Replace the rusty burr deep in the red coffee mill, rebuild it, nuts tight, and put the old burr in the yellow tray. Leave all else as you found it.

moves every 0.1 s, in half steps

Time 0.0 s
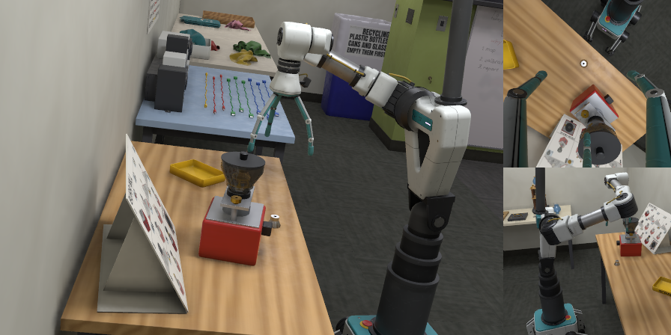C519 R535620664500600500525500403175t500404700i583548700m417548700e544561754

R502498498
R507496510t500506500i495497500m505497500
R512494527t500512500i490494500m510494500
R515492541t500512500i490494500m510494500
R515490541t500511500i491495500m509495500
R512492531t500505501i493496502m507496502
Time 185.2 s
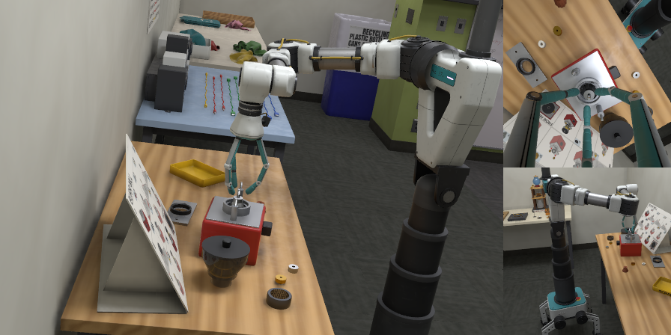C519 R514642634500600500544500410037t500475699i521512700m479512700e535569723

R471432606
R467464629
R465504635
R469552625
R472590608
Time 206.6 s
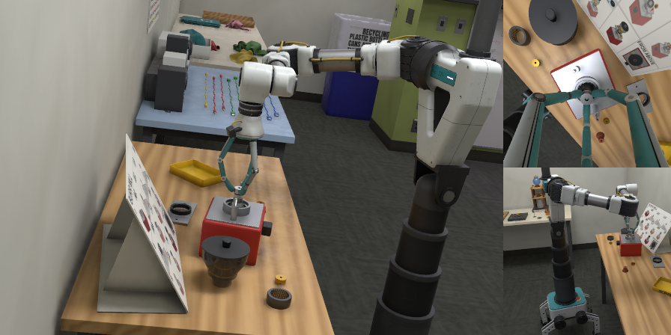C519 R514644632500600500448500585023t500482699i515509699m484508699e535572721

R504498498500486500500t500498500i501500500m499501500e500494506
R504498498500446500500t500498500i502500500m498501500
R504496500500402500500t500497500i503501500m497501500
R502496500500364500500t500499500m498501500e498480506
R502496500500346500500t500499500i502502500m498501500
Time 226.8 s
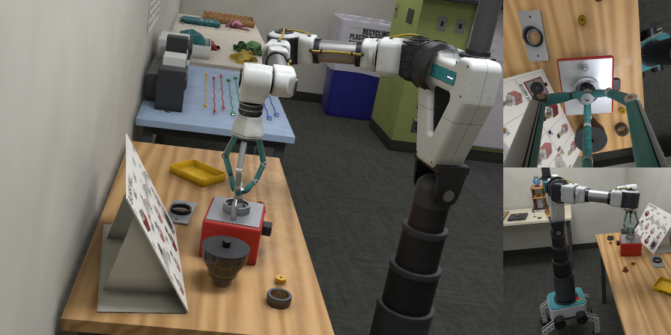C519 R514644632500600500572500430019t500484699i514508699m486509699e534563721

R502496498502664500500
R502496498502666500500e502512504
R502496498502666500500
R502496498500666502500
R502496498500666502500e502512504
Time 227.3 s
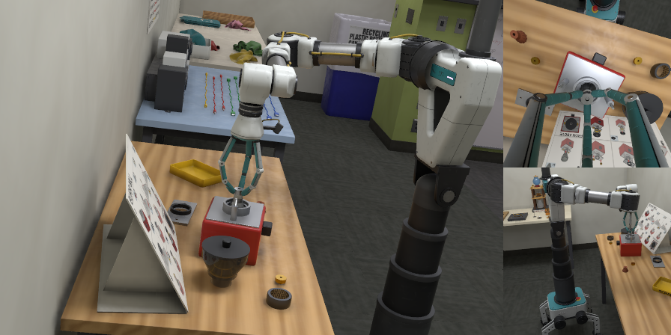C519 R515644632500600500470500405019t500484699i514508699m486509699e534565721

R502496498500664502500
R502496498500664500500i478492492m520487491
R502496500500664500500e502512502
R502496500500666500500
R502496500500666500500
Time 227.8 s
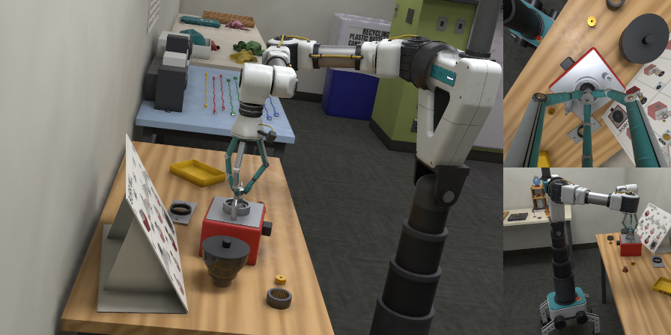C519 R515644632500600500401500484019t500485699i514508699m486509699e535568721

R502496500500666500500
R502496500500666502500e504516502
R502496500500658502500
R502496500500616500500
R502496500500568500500
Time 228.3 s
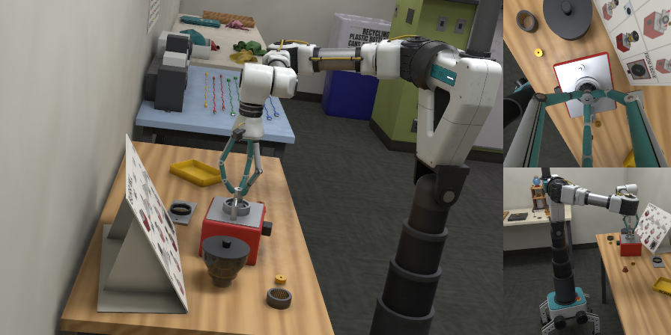C519 R514644632500600500438500578019t500484699i514508699m486509699e535571721

Rt500512496i480494493m518489493
Rt500510497i484496495m515492494
Rt500512496i482495493m517490493
Rt500513495i480493492m519489492
Rt500511496i484494494m515491494
R504496500500498500500t500504499i494498498m505497498
R504496500500496500500t500499500i501500500m499500500
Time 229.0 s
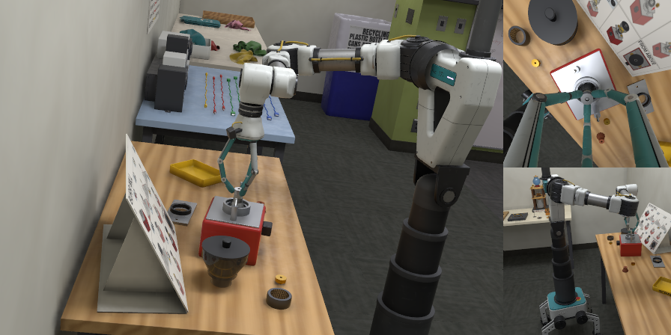C519 R514644632500600500448500585020t500484699i514508699m486509699e535572721

R504496500500494500500t500499500i501501500m499501500
R504496500500486500500t500498500i501501500m498501500
R502496498500446500500t500498500i501502500m498501500
R502498498500400500500t500496500i504503500m497502500e498488502
R502498498500364500500t500496500i504502500m497502500
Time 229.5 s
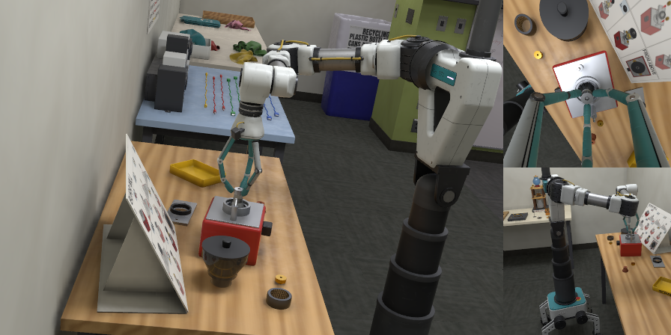C519 R514644632500600500430500571028t500480699i517511699m483510699e535571721

R502498498500346500500
R502498498500340500500e496480498
R502498498500336500500m499500500
R502498498500336500500
R502496498500336500500
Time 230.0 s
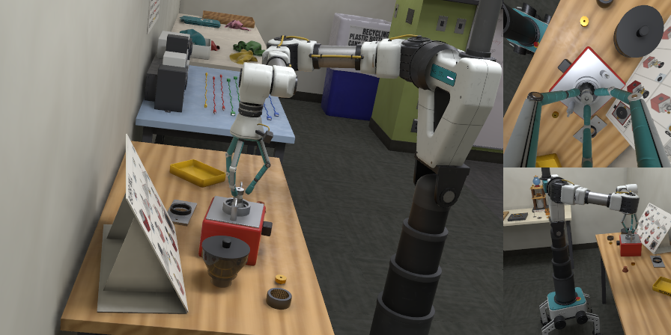C519 R514644632500600500404500474034t500477699i520512699m480512699e535568721

R502496500500336500500e498482502
R502498498500336500500
R504498500500336500500
R504498498500336500500
R504498498500336500500e498484500
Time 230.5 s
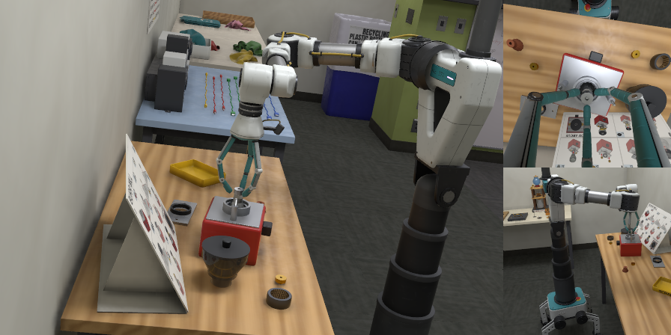C519 R514644632500600500480500402034t500477699i520512699m480512699e534565721

R502498498500336500500
R502498498500336500500
R502496498500336500500
R502498500500336500500e500488504
R502498500500336500500
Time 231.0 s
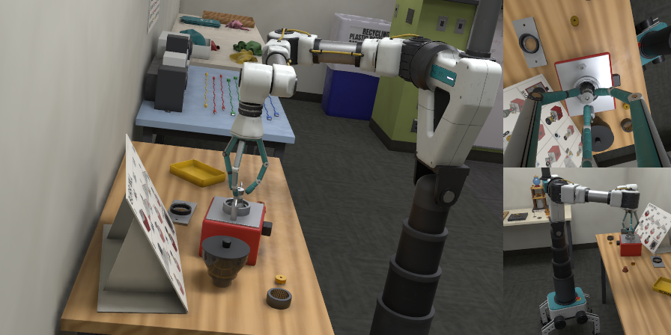C519 R514644632500600500578500438034t500477699i520512699m480512699e534563721

R502498500500336500500
R504498498500336500500e500488502
R504496498500336500500
R504496498500336500500
R502498500500336500500e500488504
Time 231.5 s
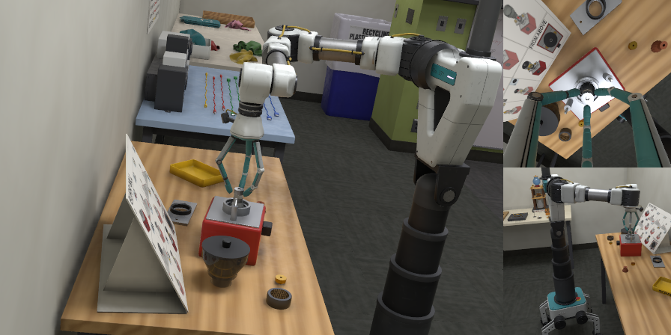C519 R514644632500600500591499542034t500477699i520512699m480512699e534560720

R502498500500344500500
R502498500500386500500
R502498498500432500500
hold
R502498498
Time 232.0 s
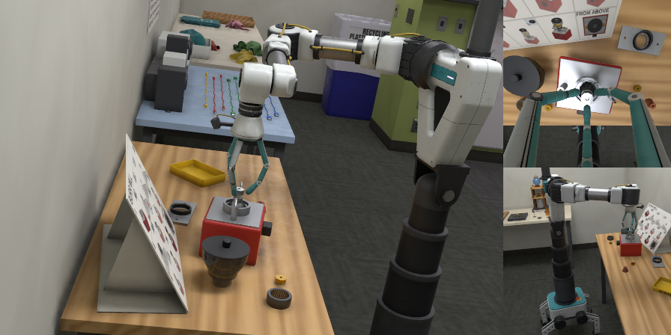C519 R514644632500600501540499592034t500477699i520512699m480512699e534559720

hold
hold
Rt500502500i498498500m502499500
Rt500504500i496497500m504498500
Rt500504500
Rt500504500i496498500m504498500
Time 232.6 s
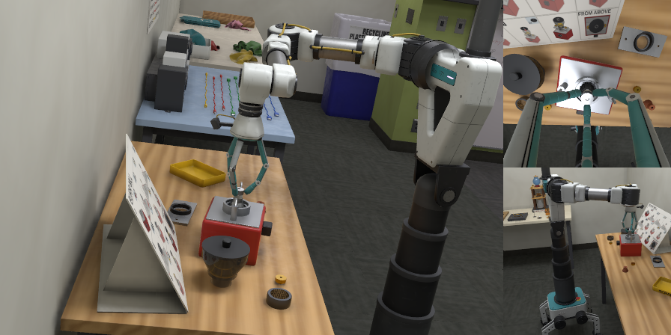C519 R514644632500600501539499592026t500480699i517509699m483510699e534559720

Rt500504500i496498500m504498500
Rt500504500i496498500m504498500
Rt500499500i499500500m501500500
Rt500507497i489494496m510494496
Rt500515495i480488492m519488492
Rt500520493i473485488m526485489
R502498498500508500500m525485489
R504498498500548502500
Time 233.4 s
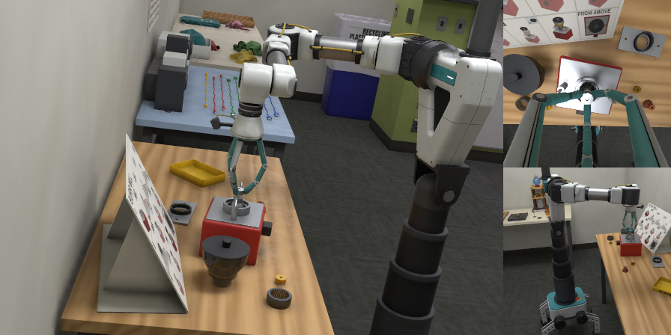C519 R514644632500600501540499592019t500485698i514508699m486509699e534559720

R502496498500592502500e500500504
R502496498500628502500i475485488
R502496498500646500500
R502498498500654500500
R502498498500656500500
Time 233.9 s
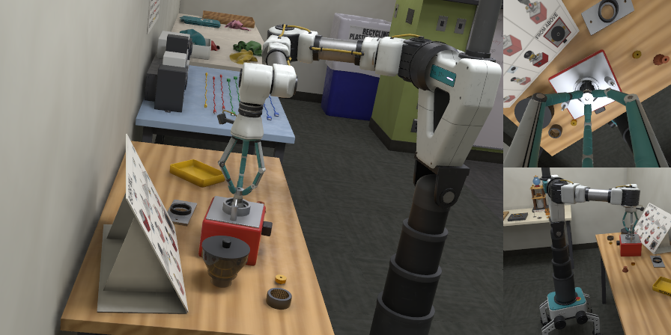C519 R514644632500600500592499538019t500485698i514508699m487509699e534560720

R502498498500656502500e502510504
R502498498500656502500
R502498498500656502500m522483489
R502498498500656500500e502510504
R502498498500656500500
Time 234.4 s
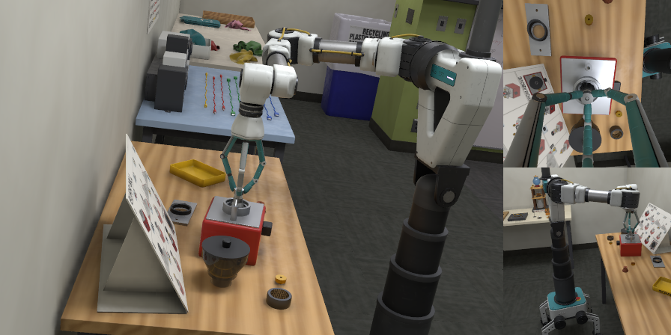C519 R514644632500600500579500439019t500485698i514508699m487509699e534562721

R502498498500656500500
R502498498500656500500
R502498498500656500500e502512504
R502496498500656500500
R502498498500656502500
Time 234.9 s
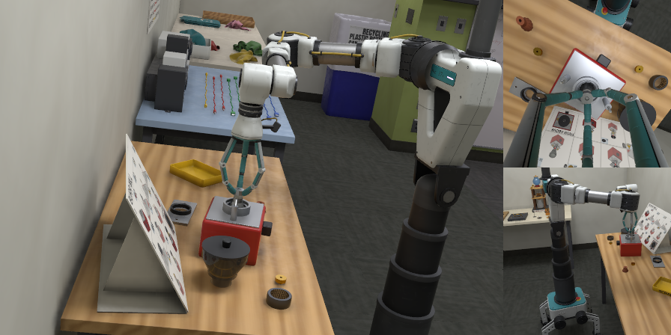C519 R514644632500600500486500401019t500484699i514507699m487509699e534565721

R502498498500656502500
R502498498500656500500e502512502
R502498498500656500500i474487489m521483490
R502498500500656500500
R502498500500656500500
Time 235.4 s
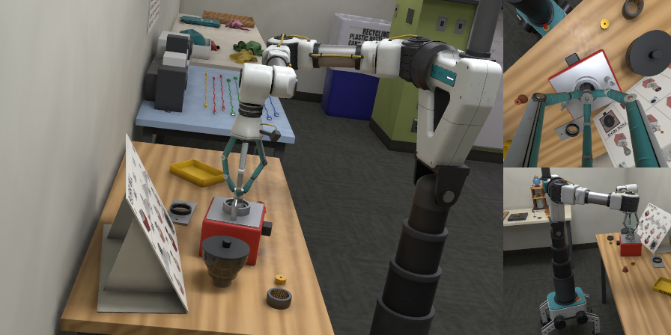C519 R514644632500600500407500462019t500484699i514508699m487508699e535567721

R502498500500654500500t500513496i482491493m514488494e504514504
R502498498500648500500m514487494
R502498498502638500500
R504498498500620500500
R504498498500602502500t500515495i481491493m515486493
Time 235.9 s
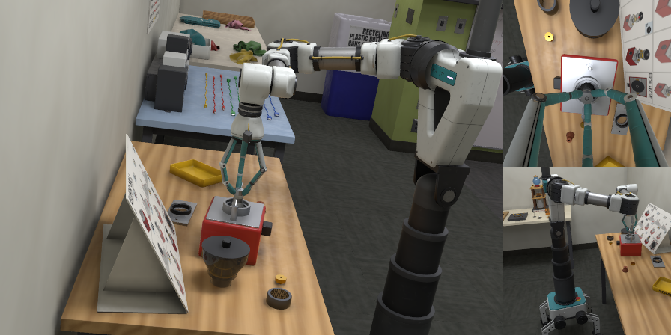C519 R514644632501600500416500555019t500484699i514506699m487510699e535570721

R502498498500584502500t500517494i478491491m517482491
R502498498500566502500t500519493i474491490m518479490e500502500
R502498498500544500500t500520493i472491489m518477490
Ri472492489m517476490
Rm516475490
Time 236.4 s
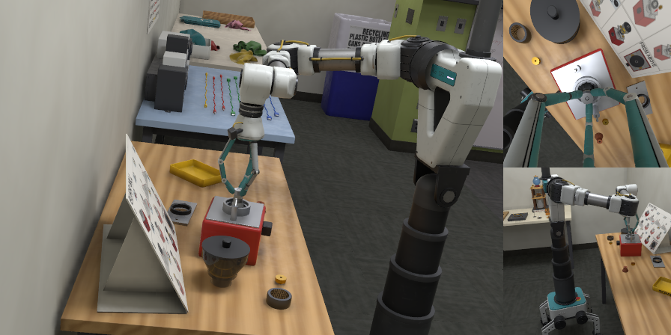C519 R514644632500600500446500584019t500484699i515505699m489511699e535571721

hold
Ri471493489m515474490
hold
Rt500515495i479494492m515485493
R502496498t500505499i492498498m504493498
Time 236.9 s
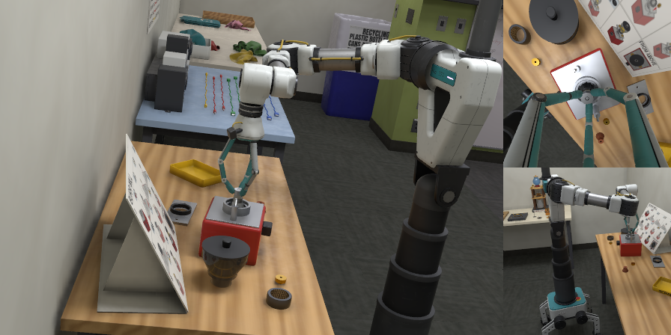C519 R514644632500600500447500585020t500484699i515505699m489512699e535571721

Rt500499500i501500500m499500500
Rt500499500i501501500m498500500
R502496498t500498500i501501500m498500500
Rt500498500i502501500m498500500
Rt500497500i503502500m497501500
hold
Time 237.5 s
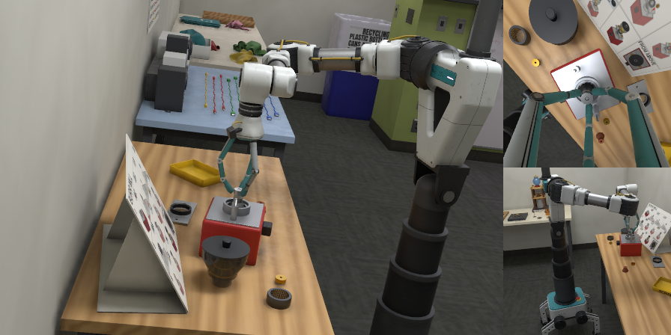C519 R514644632500600500447500585029t500479699i519507699m485514699e535571721

Ri502502500m497501500
R502494498t500498500i502503500m496499500
R504478496t500492500i506506500m491501500
R509462485500496500500t500487500i510508500m487504500
R525452454500484500500t500484500i514509500m485507500
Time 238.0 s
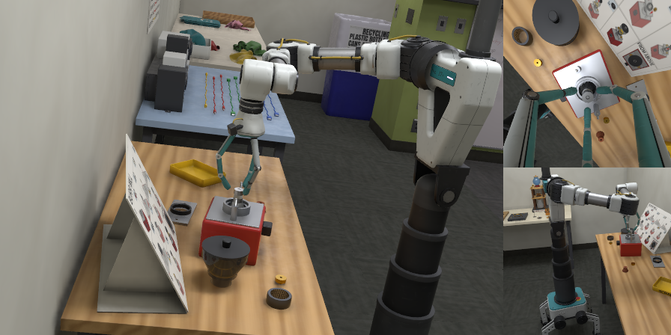C519 R515641631500600500447500585051t500467699i528515700m473516699e535570721

R544452417500470500500t500485500i513508500m486507500
R560464383502458500500
R569480365502452500500i504503500
R572506361500448500500e485504375
R571532365500446500500e495518376
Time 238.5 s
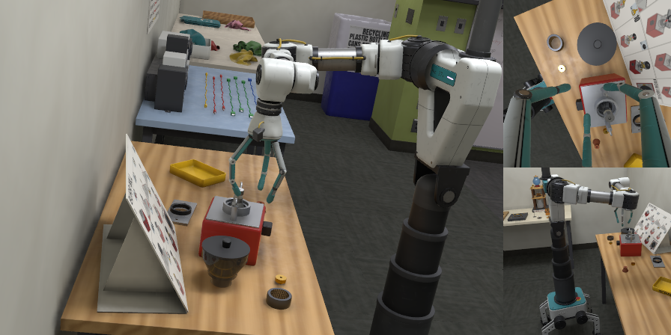C519 R526637609500600501425500566076t500455699i538522699m462522699e531569702

R567562373500446500500e504530383
R562584381498446500500e512542389
R558602390498448500500e519550398
R555612398498448500500e525554404
R553614402498450502500e530554408
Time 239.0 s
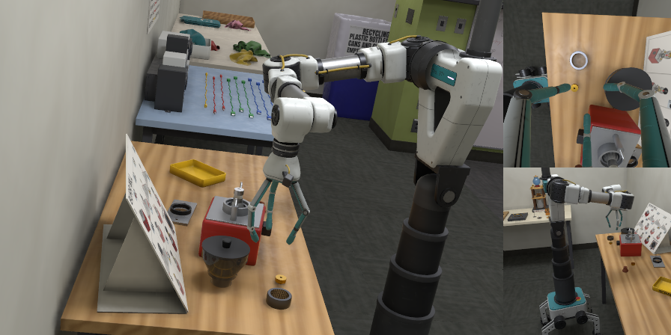C519 R538654586501600501406500535076t500455699i539522699m462522699e534576679

R550612408498452502500
R544600419498458502500
R537586431498464500500
R527562450498474500500
R520542467498482500500
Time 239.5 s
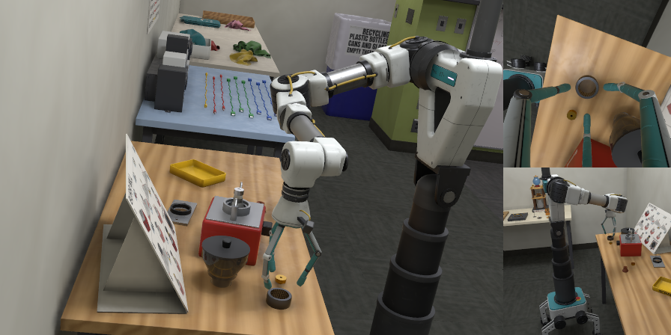C519 R545672572501600501401500510076t500455699i539522699m462522699e540585663

R511524483
hold
hold
hold
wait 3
R502516498
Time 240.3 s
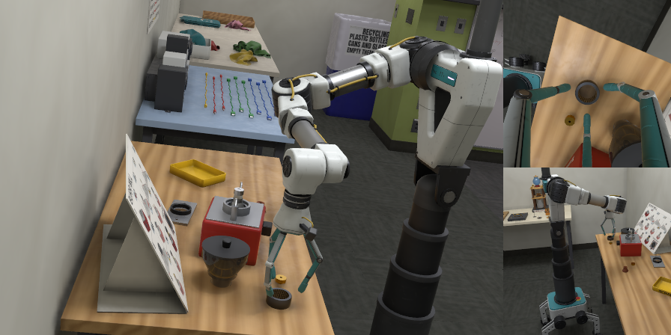C519 R546675571500600500400500507076t500455699i539522699m462522699e542587661

R500532498
R502540498
R502536498
hold
R502512498
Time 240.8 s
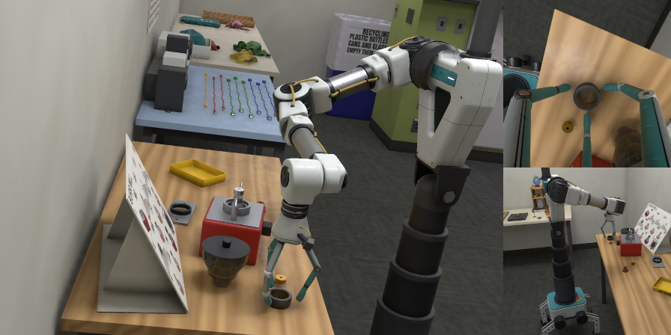C519 R546681571501600500400500507076t500455699i539522699m462522699e543590661

hold
hold
hold
hold
Rt500505500i496498500m504498500
hold
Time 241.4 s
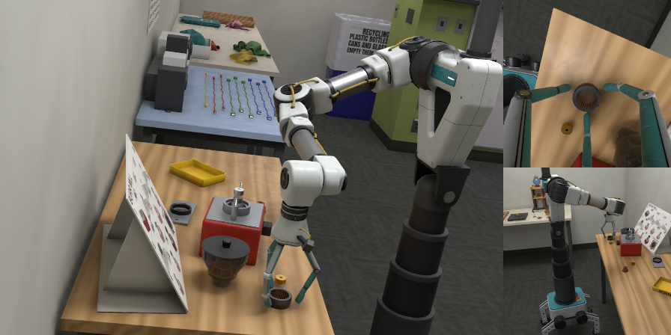C519 R546682571500600500400500507072t500458699i537521699m463521699e543590661

Rt500505500i496498500m504498500
Rt500505500i496498500m504498500
Ri496498500m504498500
Rt500505500i496497500m504498500
Rt500505500i496497500m504497500
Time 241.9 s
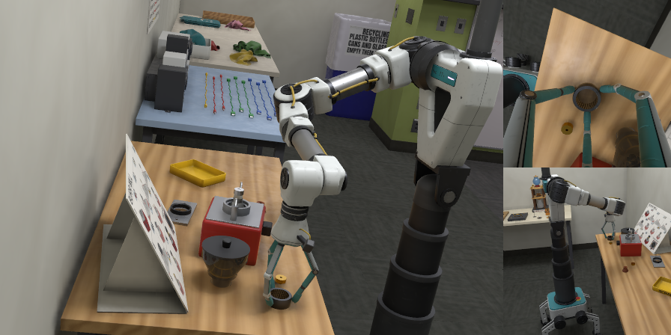C519 R546682571500600500400500507058t500465699i531518700m469518699e543590661

Ri496497500m504497500
Rt500499500i495498500m504497500
Rt500501500i498499500m501499500
Rt500511498i487493497m513493497
Rt500522494i476486492m524486492
Rt500527492i468482488m532481488
Rt500525493
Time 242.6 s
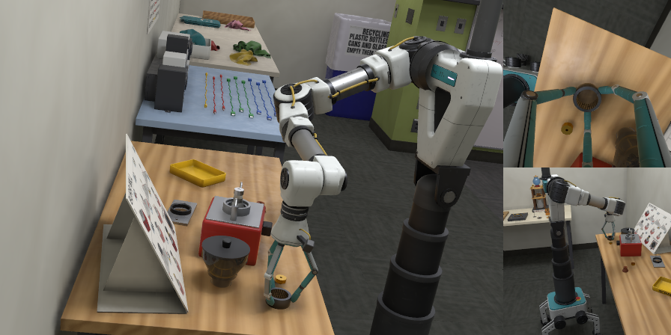C519 R546682571500600500400500507051t500469698i527516699m472517699e543590661

R500486502m531480489
R499466508e487478509
R490438523e476462528
R477408546
R469386566
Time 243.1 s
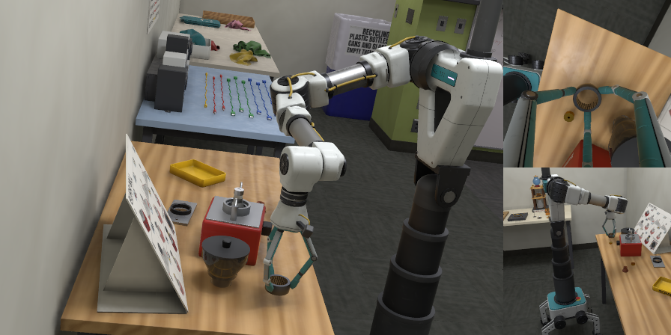C519 R543672575500600500400500507051t500469698i527516699m472517699e540586664

R461372579
R458366585e458426591
R458364589
R456366593
R455372597
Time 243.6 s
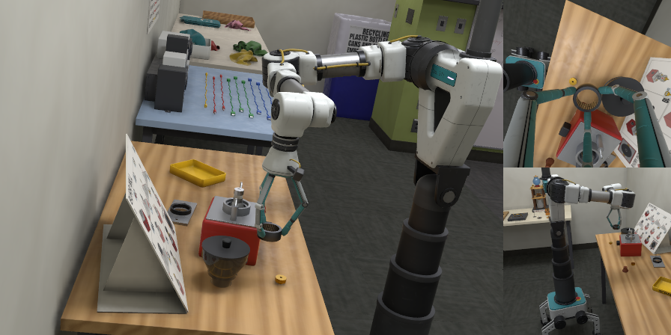C519 R535647592500600500400500507051t500469698i527516699m472517699e532572682

R447386608
R442408620
R437436631m531479489e503462624
R434466637e511476632
R437492631e516486619
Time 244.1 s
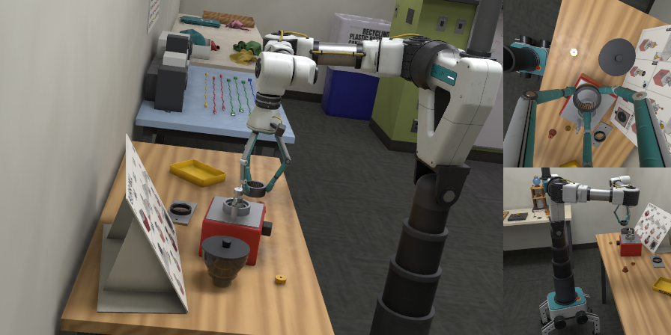C519 R522633616500600500400500507051t500469698i527516699m472517699e531563705

R446512614
R458520589
R472520560
R484514535
R493506517
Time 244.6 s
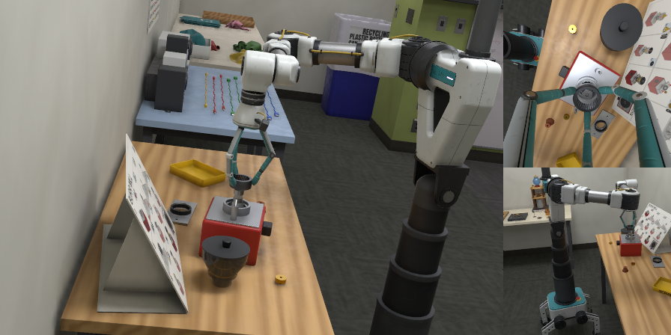C519 R515637631501600500400501507051t500469698i527516699m472517699e534564720

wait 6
Rt500523494i470481489m531478488
hold
hold
R504512498
R504528498
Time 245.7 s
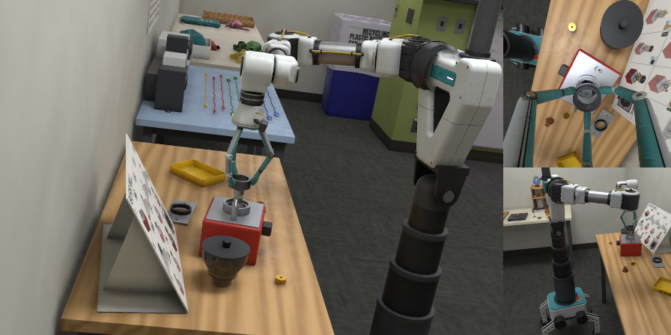C519 R514637632500600500400500507051t500469699i527516699m472517699e534564721

R504546498
R504556498
R504554498
R504546500
R504534498
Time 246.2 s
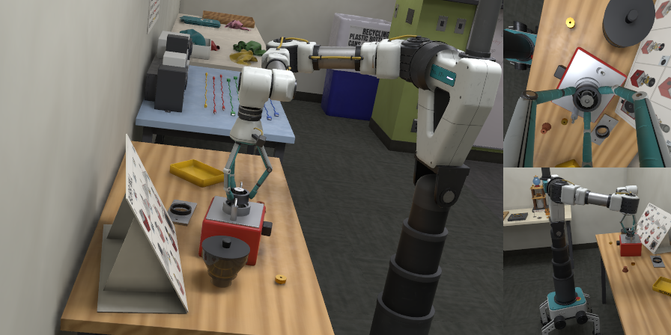C519 R514647632501600500400500507051t500469699i527516699m472517699e535570721

R502524498
hold
R502506500
hold
hold
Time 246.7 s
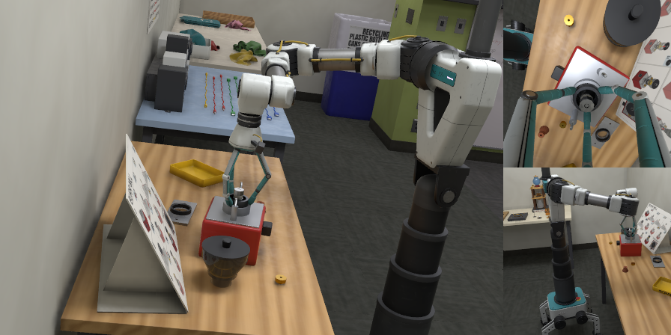C519 R514651632500600500400500507051t500468699i527516699m472517699e535571720

Rt500518496i477486493m523484493
R502498500t500506499i492495498m508494498
Rt500499500i501500500m499500500
Rt500499500i501501500m499501500
Rt500499500i501501500m499501500
Rt500498500i501501500m498501500
Rt500494500i506503500m495502500
Rt500490500i509505500m493504500
Rt500493500i507504500
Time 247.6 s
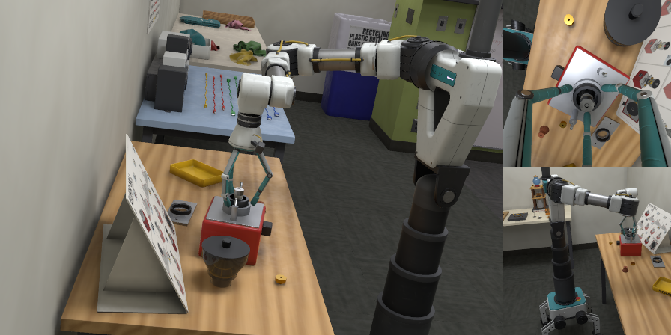C519 R514651632500600500400500507071t500458699i536521699m464521699e535571721

hold
R504494498t500498500i502501500m497501500
R504474498i502501500
R500452500e496468504
R489428513e499458518
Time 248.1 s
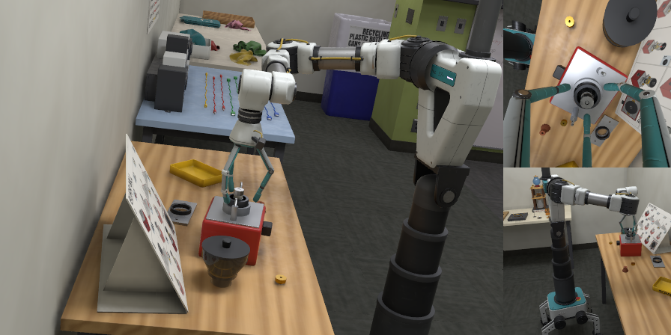C519 R514647632500600500400500507077t500455699i539522699m461522699e535570721

R474418532
R448420560
R424432588
R407460607
R402494613
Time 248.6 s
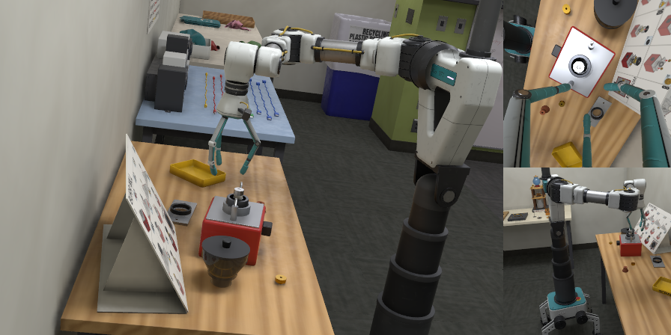C519 R502635646500600500400500507078t500455699i539522699m461522699e537562729

R409540607e524510550
R419580596e521528537
R428610585e516538523
R434626581e513548513
R437630575e513550507
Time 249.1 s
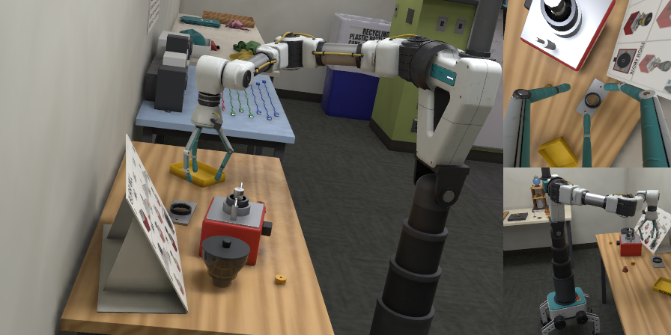C519 R486652664501600500400501507078t500455699i539523699m461522699e540567736

R441628570e510550499
R448614562
R456598553
R469572538
R480548525
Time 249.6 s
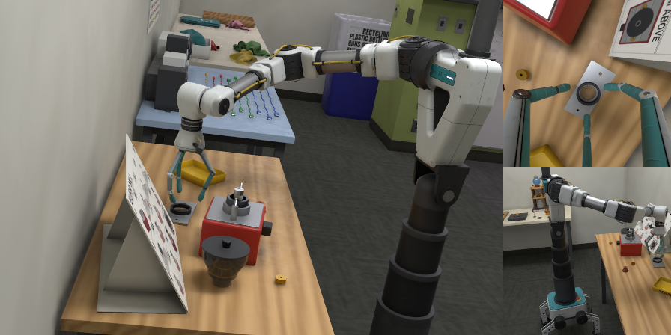C519 R476672675501600500400501507078t500455699i539523699m461522699e542575735

R491526513
hold
hold
hold
hold
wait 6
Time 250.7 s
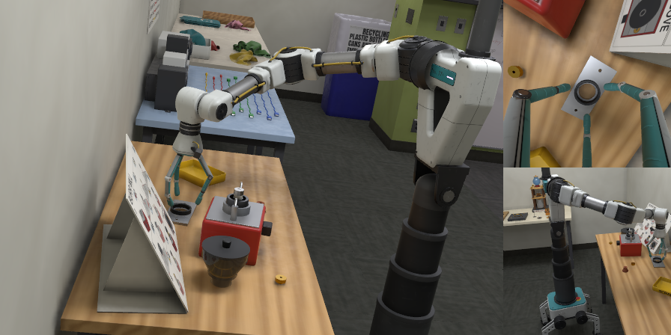C519 R475675676500600500400500507078t500455699i539523699m461522699e542577734

R504514498
R504530498
R504540498
R502536498
hold
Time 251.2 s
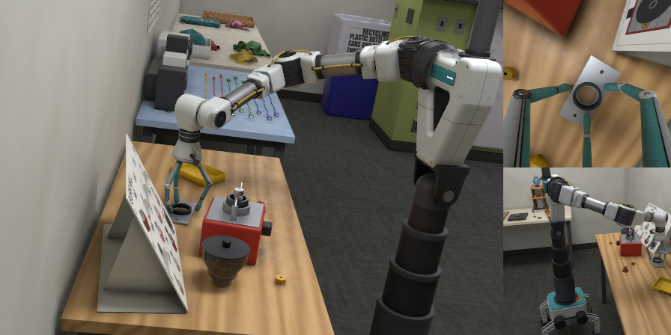C519 R475681676501600500400501507078t500455699i539523699m461522699e542580733

hold
R502502500
hold
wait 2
Rt500502500i498499500m502499500
Rt500505500i496498500m504498500
